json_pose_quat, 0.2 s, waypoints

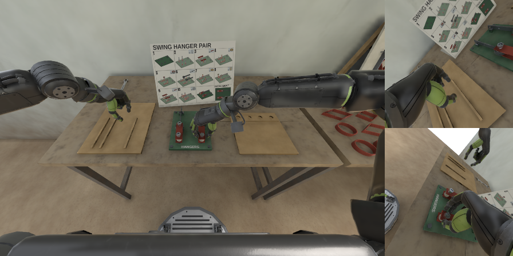R 411 -40 52, 2 3 -100, 19 98 3, 23, tips 15 28 125, 24 66 126, 6 66 126, -10 40 66, -21 39 59. L 466 267 113, 0 0 -100, -97 26 0, 22, tips 15 -21 124, 15 -72 125, 7 -44 74, -10 -40 66, -21 -39 59. Base. Head 0 50. Camera 99 1 463, 64 0 -77, 0 -100 0
{"right": {"position": [0.411, -0.040, 0.052], "rotation": [0.006, 0.097, 0.995, 0.014], "gripper": 0.023, "thumb": [0.015, 0.028, 0.125], "index": [0.024, 0.066, 0.126], "middle": [0.006, 0.066, 0.126], "ring": [-0.010, 0.040, 0.066], "little": [-0.021, 0.039, 0.059]}, "left": {"position": [0.466, 0.267, 0.113], "rotation": [0.001, 0.609, -0.793, -0.001], "gripper": 0.022, "thumb": [0.015, -0.021, 0.124], "index": [0.015, -0.072, 0.125], "middle": [0.007, -0.044, 0.074], "ring": [-0.010, -0.040, 0.066], "little": [-0.021, -0.039, 0.059]}, "base": [0.000, 0.000, 0.000], "head": [-0.001, 0.871]}

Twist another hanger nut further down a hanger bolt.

{"right": {"position": [0.411, -0.041, 0.052], "rotation": [0.003, -0.050, 0.999, 0.015]}, "left": {"position": [0.466, 0.267, 0.114], "gripper": 0.021}}
